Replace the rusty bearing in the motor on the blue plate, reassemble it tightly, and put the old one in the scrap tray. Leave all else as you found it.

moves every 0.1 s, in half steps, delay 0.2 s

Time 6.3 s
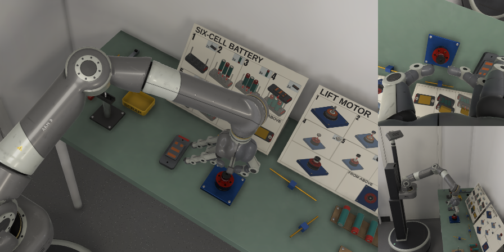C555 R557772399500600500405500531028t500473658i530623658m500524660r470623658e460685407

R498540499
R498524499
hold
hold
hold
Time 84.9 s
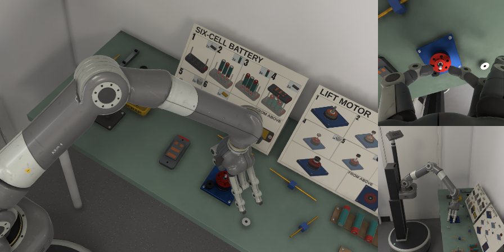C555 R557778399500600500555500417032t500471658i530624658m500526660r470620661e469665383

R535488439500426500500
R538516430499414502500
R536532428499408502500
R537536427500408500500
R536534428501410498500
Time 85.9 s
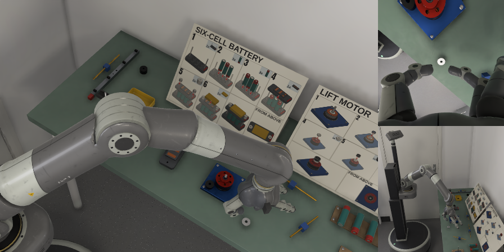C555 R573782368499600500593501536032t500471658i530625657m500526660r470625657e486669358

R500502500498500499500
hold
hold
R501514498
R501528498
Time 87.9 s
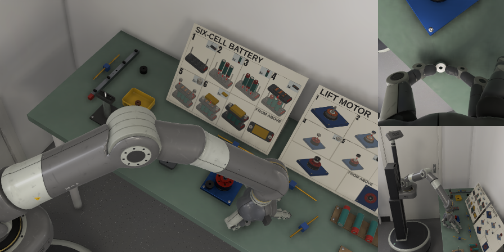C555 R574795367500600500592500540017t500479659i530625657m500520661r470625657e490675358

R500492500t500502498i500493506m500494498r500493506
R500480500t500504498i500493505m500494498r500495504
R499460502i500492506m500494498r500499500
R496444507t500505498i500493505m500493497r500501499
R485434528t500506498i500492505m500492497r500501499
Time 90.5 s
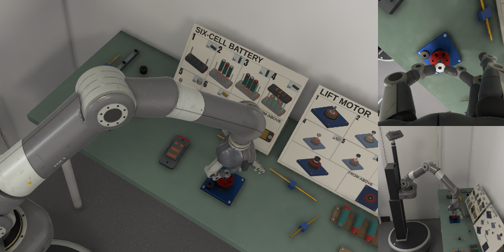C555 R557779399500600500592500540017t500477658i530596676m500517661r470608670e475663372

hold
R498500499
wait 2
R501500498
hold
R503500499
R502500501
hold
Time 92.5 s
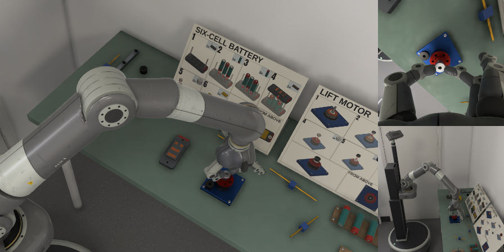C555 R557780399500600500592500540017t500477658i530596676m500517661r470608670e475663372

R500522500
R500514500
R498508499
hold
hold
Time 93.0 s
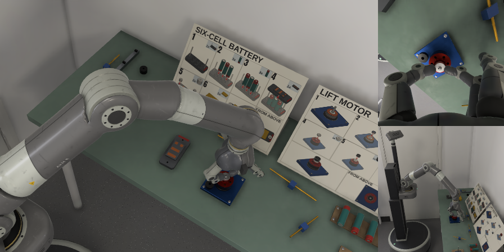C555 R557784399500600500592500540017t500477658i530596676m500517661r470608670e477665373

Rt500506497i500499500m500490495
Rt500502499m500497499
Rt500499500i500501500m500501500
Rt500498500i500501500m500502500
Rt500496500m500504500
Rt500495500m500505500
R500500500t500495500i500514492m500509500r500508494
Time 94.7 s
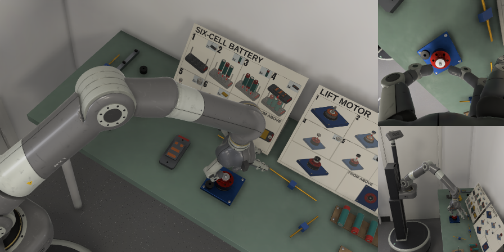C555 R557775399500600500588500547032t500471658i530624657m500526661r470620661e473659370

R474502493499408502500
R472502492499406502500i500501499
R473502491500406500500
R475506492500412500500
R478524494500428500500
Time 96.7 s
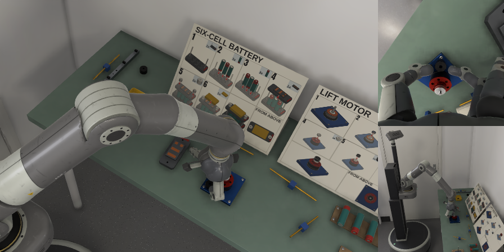C555 R545792396500600500476500597032t500471658i530624658m500526661r470620661e478660360

hold
hold
Rt500509500m500491499
Rt500501500i500501499m500498499
Rt500503498i500499500m500494497r500503497
Rt500505500i500501499m500495500r500505495
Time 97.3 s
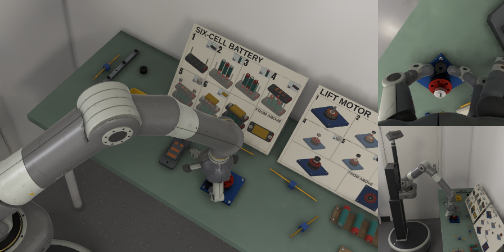C555 R545793396500600500476500597023t500475658i530623658m500522660r470620661e478660360

Rt500509500m500496501r500505495
Rt500501500m500500501
Rt500500498i500502498m500495497r500504496
Ri500499501r500501499
R498498499i500498502m500496498
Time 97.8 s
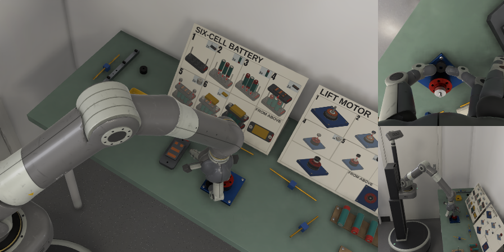C555 R545793396500600500476500597020t500477658i530622660m500520660r470619662e478660360

R498488499t500503499i500498502m500495499r500501499
R500472500t500504499i500497502m500494499r500501499
R500456500t500505498i500497502m500494498r500500499
R502434501500498500500t500506498i500498502m500492497r500500499
R502416501500492500500m500491496r500501499
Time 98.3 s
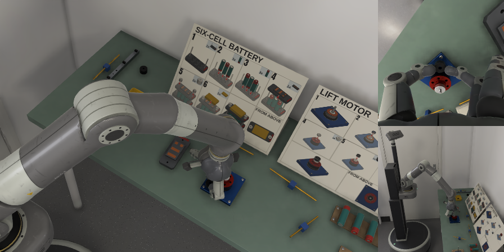C555 R545785396500600500475500597019t500476658i530613666m500519660r470613667e476657359

R508422502500470500500t500507497i500501499m500490495r500502498
R519454504499438502500t500508497i500499501m500489495r500502498
R526484507499414502500i500497502m500488494r500502499
R528498508500408500500t500508496i500495503r500503498
R526500507500408500500t500509496m500486493r500503498
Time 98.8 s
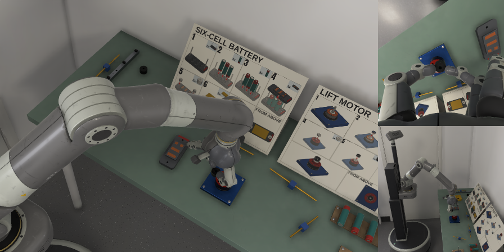C555 R549772397500600500437500578019t500476658i530613666m500519660r470608670e474654355

R526500507498410499500t500509495i500494504r500501499
R525506506500416500500i500492504m500485492r500499500
R520512505500426500500
R514518504501448498500i500495503
R507528504501476498500i500493503r500504497
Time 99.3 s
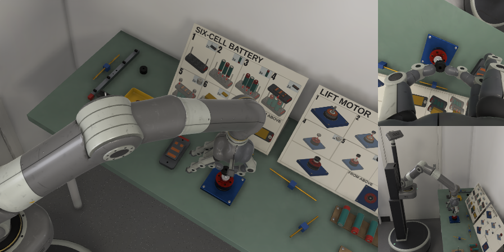C555 R555773399499600500400499506019t500476659i530602673m500519660r470604673e481660351

R502524501
R498512499
hold
hold
hold
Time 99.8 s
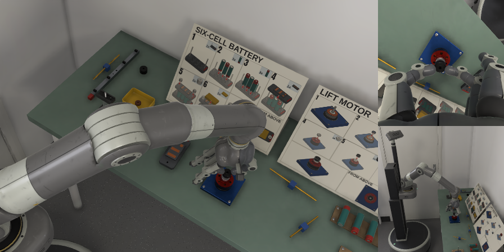C555 R556777399500600500400500496019t500476659i530595676m500519660r470602674e483663351

R500504500
R499508502500498500500
R499508502
R500506500
R500504500
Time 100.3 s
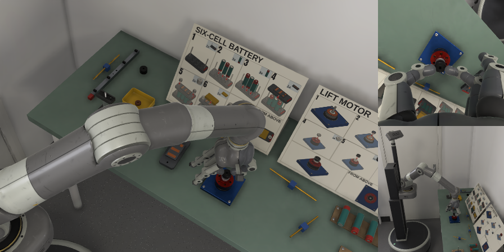C555 R556779399500600500400500495019t500476659i530595676m500519660r470602674e483663351

R500504500
R499502502
hold
hold
R497500501
R498500499
hold
R501500498
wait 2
R502500501
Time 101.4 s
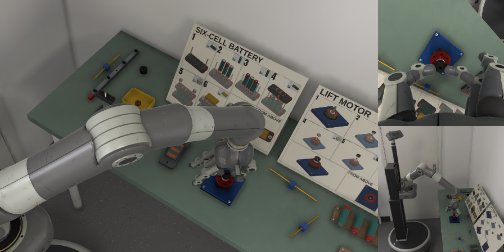C555 R556780399500600500400500495019t500476659i530595676m500518660r470602674e484664351

hold
R501502503
R499502502
hold
hold
R500502500
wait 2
R500502500500514500500
R500502500500530500500
R500502500500550500500
R500502500500568500500
R500502500500586500500
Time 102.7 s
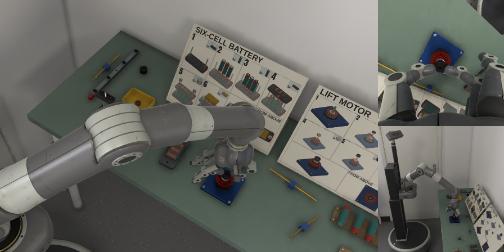C555 R556780399500600500401500511019t500476659i530595676m500518660r470602674e483663353

R500502500500598500500
R499502497502604501500
R499502497502606501500
R499502497499604502500
R498502496499604502500
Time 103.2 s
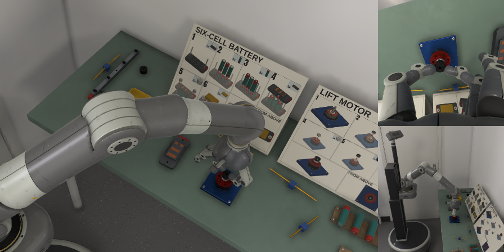C555 R557780400500600501445500584019t500476659i530595676m500518660r470602674e480662359

R498502496500604500500
R497502498500604500500
R497502498500604500500
R495502497499604502500
R495502497499604502500
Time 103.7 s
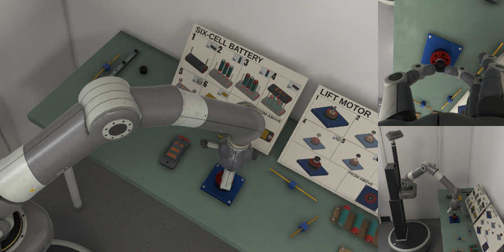C555 R557780399500600500541499591019t500476658i530595676m500519660r470602674e477662367

R495502497500604500500
R496502500500604500500
R496502500499606502500
R496502500499604502500
R496502500500604500500
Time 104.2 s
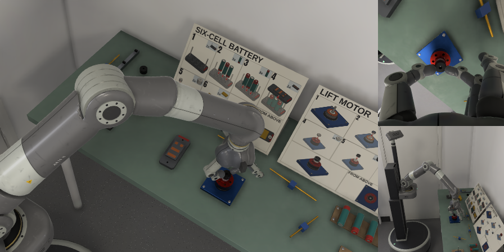C555 R557780399500600500600500504019t500477658i530595676m500519660r470602674e473663376

R495502501500604500500
R496502502500604500500
R496502502500604500500
R496502502500604500500
R498502503500604500500
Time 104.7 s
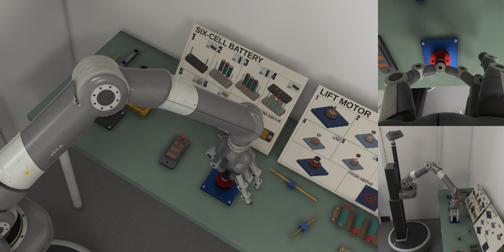C555 R557780399500600500565500424019t500477659i530595676m500519660r470602674e469666385

R498502503500604500500
R499502502502604501500
R501502503502604501500
R501502503500604500500
R501502503500602500500
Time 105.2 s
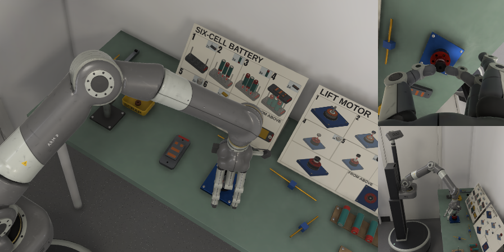C555 R557780399500600501471501404019t500477659i530595676m500519660r470602674e466672394

R501502503500602500500
R502502501499604502500
R503502502499604502500
R502502501500600500500
R503500499500584500500
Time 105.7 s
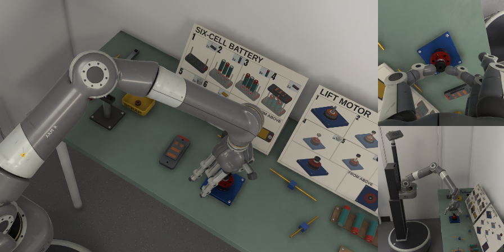C555 R556780399500600500404500473019t500477659i530595676m500519660r470602674e463681403

R503500499500564500500
R503500499498534499500
hold
R503500499500500500500
hold
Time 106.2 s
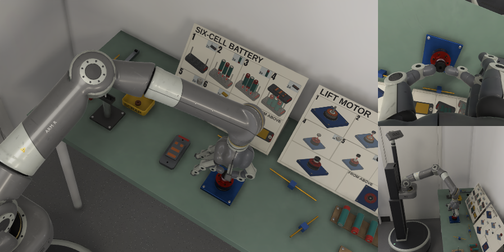C555 R557780399500600500405500532019t500477659i530595676m500519660r470602674e461686407

R500500500500500500500
hold
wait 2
Rt500508496m500487493r500506497
Rt500503499m500494498r500502499
Rt500499500m500501500r500499500
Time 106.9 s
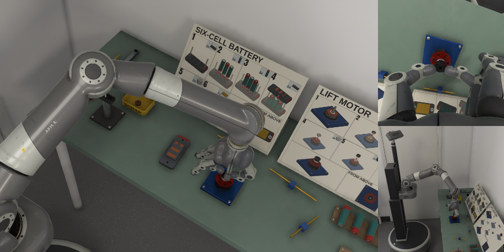C555 R557780399500600500405500532019t500477659i530595676m500519660r470603673e461686407

Rt500498500m500502500
Rt500496500m500504500r500498502
Ri500507497m500505500r500502499
Ri500516492r500513491
Rt500500499i500517490r500514490
R500500500500498500500i500516489r500512492
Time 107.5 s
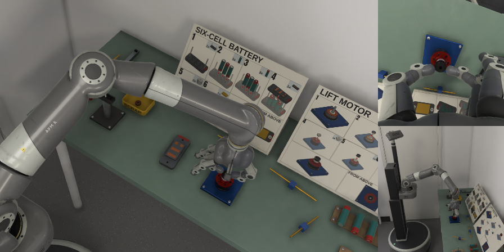C555 R557780399500600500405500532026t500473659i530599674m500523660r470603674e461686407

R501500498500478500500i500514489r500514489
R501500498500454500500i500510492r500510492
R501500498500426500500i500507495
R500500500500404500500i500504497r500504496
R502498501500396500500r500503497
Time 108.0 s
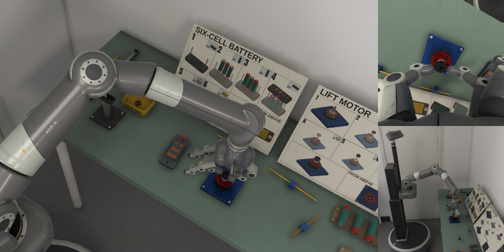C555 R557780399500600500400500507027t500474658i530622659m500524660r470621660e462683404

R502498501500394500500r500503497
R500500500501394498500i500502498r500505496
R500500500501394498500
R498498499500394500500r500502498
R500498500500394500500
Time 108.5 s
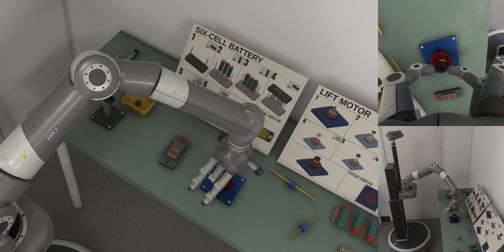C555 R557780399500600500441500419027t500474658i530622659m500524660r470624658e466673395

R500500500500394500500
R500500500500394500500
R500498500500394500500
R498498499500396500500
R500498500500394500500
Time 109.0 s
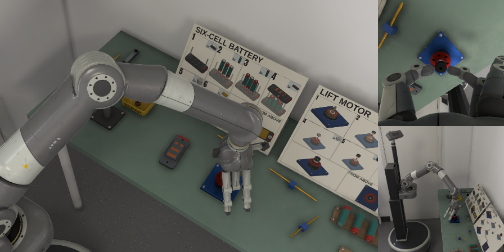C555 R557780399500600500539500408027t500474658i530622659m500524660r470625657e469667386

R500500500500394500500
R500500500500394500500
R498500499500396500500
R500500500500394500500
R500498500500394500500
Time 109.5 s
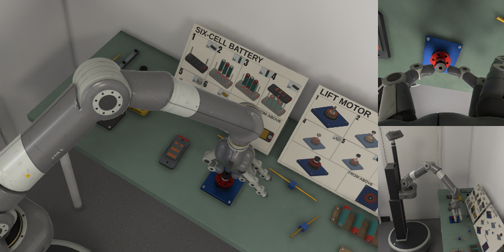C555 R557780399500600500599500487027t500474658i530623659m500524660r470625657e473663376

R500498500500394500500
R498500499500394500500
R500500500500394500500
R500500500500394500500
R500500500500394500500
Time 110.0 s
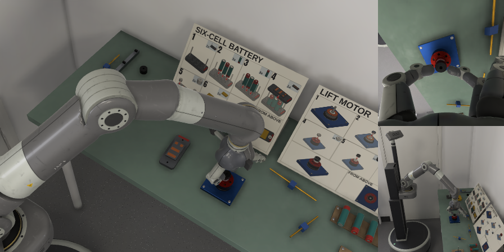C555 R557780399500600501562499578027t500474658i530623659m500524660r470625657e477662367

R500500500498394499500
R500500500498394499500
R500500500500394500500
R501500498500396500500
R501500498500396500500
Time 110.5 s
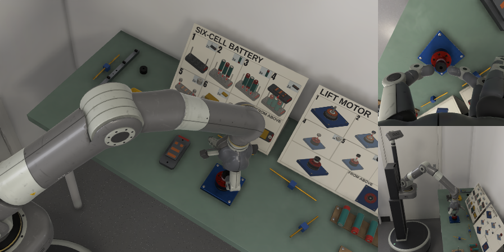C555 R557780399500600500455500589027t500474658i530623659m500524660r470625657e480662359

R499500502499394502500
R500500500500396500500
R500500500500410500500
R500500500500432500500
R500500500500462500500
